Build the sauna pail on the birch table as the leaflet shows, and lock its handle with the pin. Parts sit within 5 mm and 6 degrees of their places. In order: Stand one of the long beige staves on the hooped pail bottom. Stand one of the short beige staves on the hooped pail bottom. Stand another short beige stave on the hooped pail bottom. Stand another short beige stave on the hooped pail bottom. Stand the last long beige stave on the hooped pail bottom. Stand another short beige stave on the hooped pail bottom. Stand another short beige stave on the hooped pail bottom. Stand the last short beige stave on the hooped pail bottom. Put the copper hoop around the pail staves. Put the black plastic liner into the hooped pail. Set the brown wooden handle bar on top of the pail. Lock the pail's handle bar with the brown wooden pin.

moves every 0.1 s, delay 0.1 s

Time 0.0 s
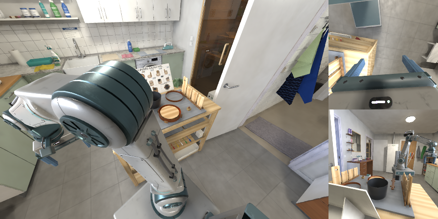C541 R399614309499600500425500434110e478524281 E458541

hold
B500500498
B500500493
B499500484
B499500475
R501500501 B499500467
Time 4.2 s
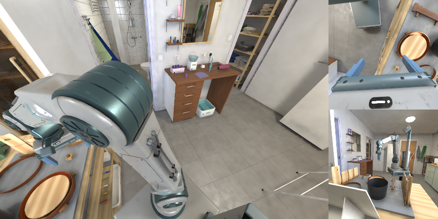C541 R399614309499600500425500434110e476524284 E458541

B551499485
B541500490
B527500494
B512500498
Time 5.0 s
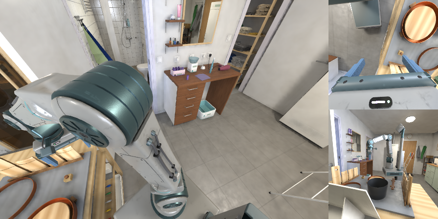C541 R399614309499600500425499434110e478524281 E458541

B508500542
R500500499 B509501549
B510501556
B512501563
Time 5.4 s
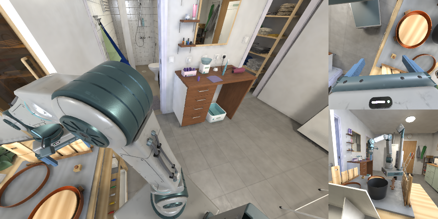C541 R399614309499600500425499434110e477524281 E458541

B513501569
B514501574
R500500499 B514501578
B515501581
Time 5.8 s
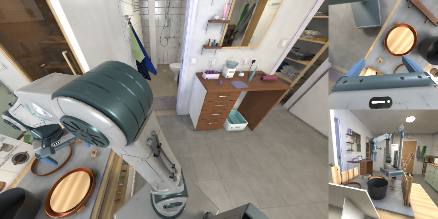C541 R399614309499600500425500434110e478524281 E458541

B516501584
B516502585
B515502585
B515502583
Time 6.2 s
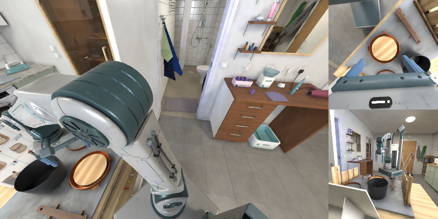C541 R399614308499600500425500434110e477524281 E458541

B515502580
B515501576
B514501572
B512501567
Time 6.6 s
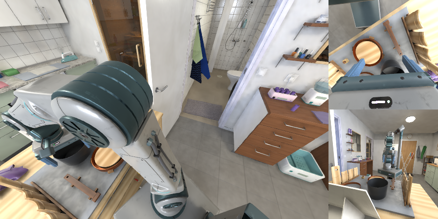C541 R399614308499600500425500434110e477524281 E458541

B511501562
B510501554
R500500501 B509501547
B507501539
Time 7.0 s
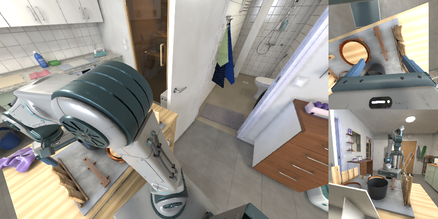C541 R399614308499600500425500434110e478524281 E458541

B505501530
B504501521
R501499501 B502501511
hold
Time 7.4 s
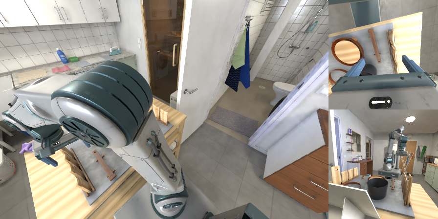C541 R399614309499600500425500434110e478524281 E458541

hold
R500500500
hold
hold
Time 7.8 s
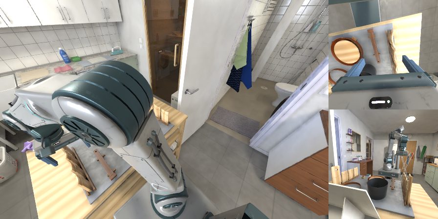C541 R399614309499600500425500434110e478524281 E458541

hold
B500500500 E507503
E529511
E559523
E582532
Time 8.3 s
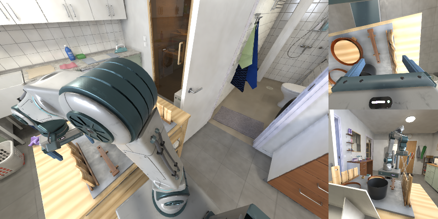C544 R407613318499600500419500442110e483523283 E463544

E585534
E566526
hold
hold
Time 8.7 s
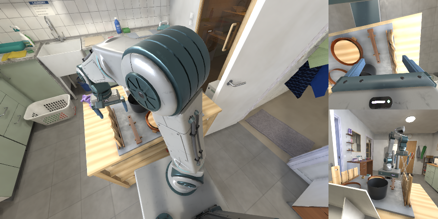C550 R438611342499600500405500469110e499521286 E481551

hold
hold
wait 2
R499500502500500500460
R493501510500499500460
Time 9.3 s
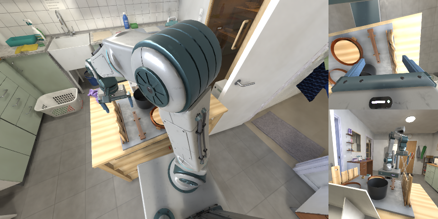C551 R440611343499600500404500470110e500521286 E482551

R485502521500499500460
R475503533500498500462
R470503541500497500500
R468503545500497500500
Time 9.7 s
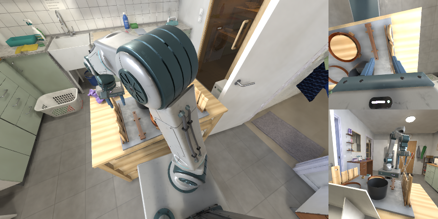C551 R430611356500600500405500467036e487526294 E482551

R467503545500497500500
R467503545500497501500
R468504545500497501500
R469505543
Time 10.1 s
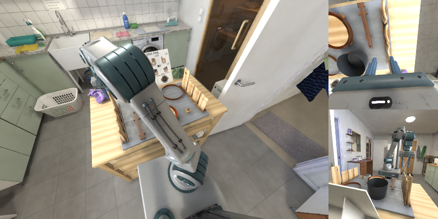C551 R419613373500600500407500464036e472539308 E482551

R471505540501498500500
R477505532501498500500
R485505522
R492503511500499501500
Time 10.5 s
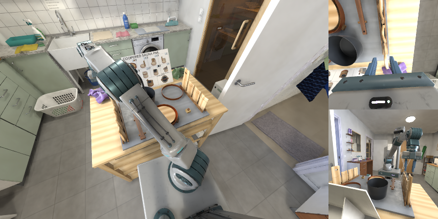C551 R407615389500600500408500461036e463553321 E482551

hold
hold
hold
hold
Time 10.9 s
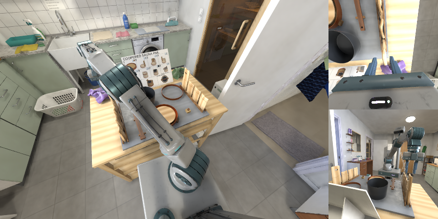C551 R406615390499600500408499460036e463554322 E482551

R500508500
R500515500
R499521500
R499521501501500501500
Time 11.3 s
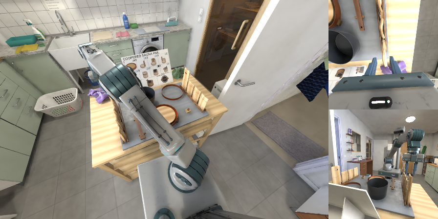C551 R406620390499600500408499460036e462555322 E482551

R500519500
R501513500
R500507500
R500503500
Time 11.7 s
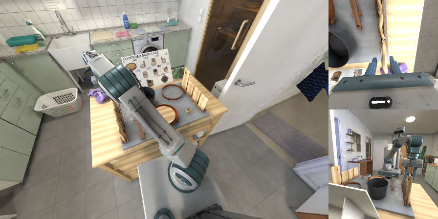C551 R406627390499600501408499460036e462555322 E482551

hold
R500499500500499500464
R500499500
hold
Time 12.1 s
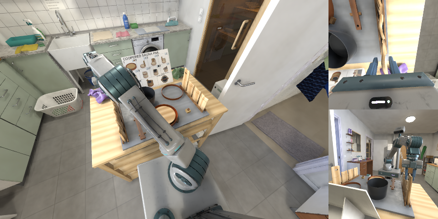C551 R406627390499600501409499460009e462555322 E482551

hold
R500499500
R500492500
R501484500
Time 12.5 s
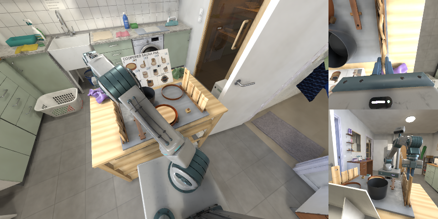C551 R406626390499600501409499460009e462555322 E482551

R501481500
R501484500
R500491500
hold
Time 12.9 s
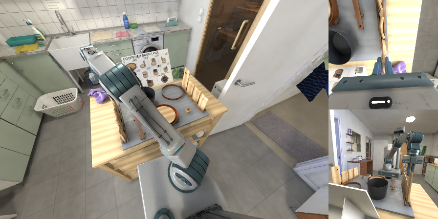C551 R406620390499600501409499459009e463554322 E482551

hold
hold
R510495504e502497498
R522488507
R533479505
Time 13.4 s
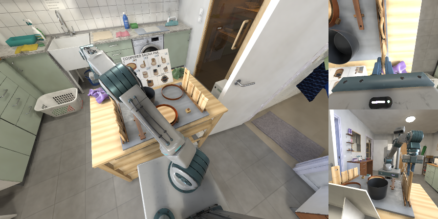C551 R411617392499600501409499459009e465552321 E482551

R541473502
R544469498
R544469496
R544471494
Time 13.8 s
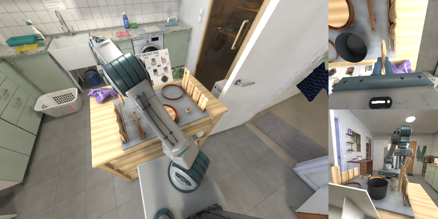C551 R426607391498600501409499460009e476540316 E482551

R547475494
R550482494
R552489493
R552495493
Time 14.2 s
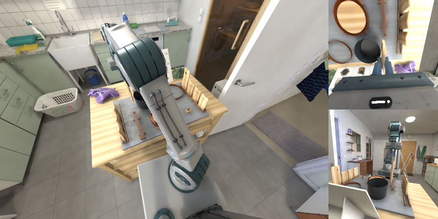C551 R446598389498600501409499460009e489530309 E482551

R552499493
R553501494
R553501494
R553503493
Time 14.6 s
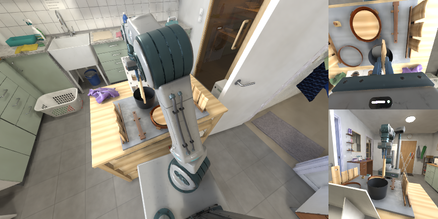C551 R468597386498600501409499460009e501524302 E482551

R552507493
R551512494
R550517494
R548520494500500500500
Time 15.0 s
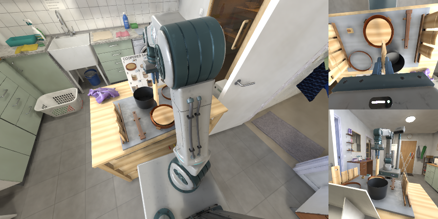C551 R490601383499600501409499460009e509521297 E482551

R547521494
R545521495
R541520495
R530518496
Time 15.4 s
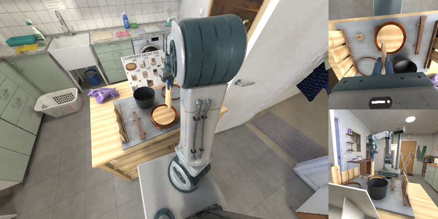C551 R510611380498600501408499460009e514521296 E482551

R519514497
R509508499
hold
R500500500
